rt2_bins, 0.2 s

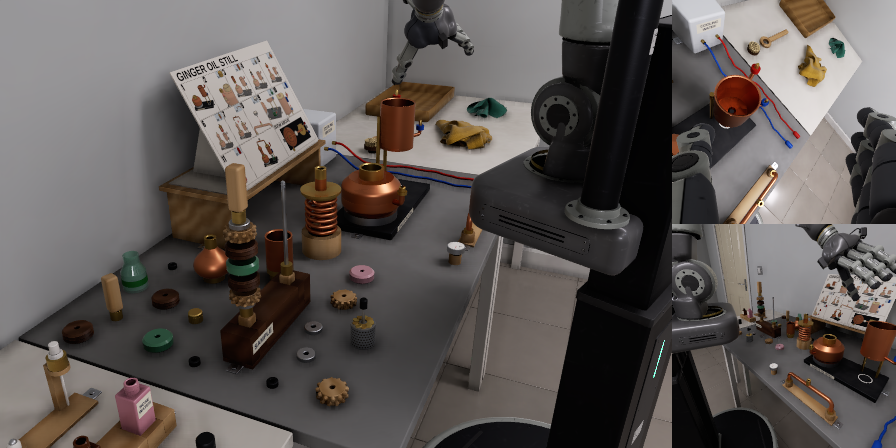R 528 -225 1176, 37 -61 -70, -45 -78 44, 152, tips 0 -92 176, 30 90 178, 0 90 178, -30 90 178. Base. Camera -352 1017 1477, 62 -64 -44, -72 -69 0

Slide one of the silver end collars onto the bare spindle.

0 128 128 128 128 128 128 0 128 128 128 128 128 128 128 128 128 128 128 128 128 128 151
